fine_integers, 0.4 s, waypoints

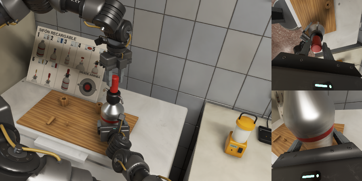R 562 -25 76, 56 77 -31, 81 -59 0, 96. L 562 -25 290, 0 0 -100, 99 -12 0, 39. Base. Camera -7 -607 842, 62 52 -58, 69 -72 10
56180,-2451,7622,-19443,-9918,-14119,9583,56249,-2490,28978,23453,20865,6,3901,0,0,0

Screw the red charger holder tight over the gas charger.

56209,-2442,7605,-19446,-9913,-14107,8600,56241,-2488,28940,23484,20840,7,2301,4,0,2
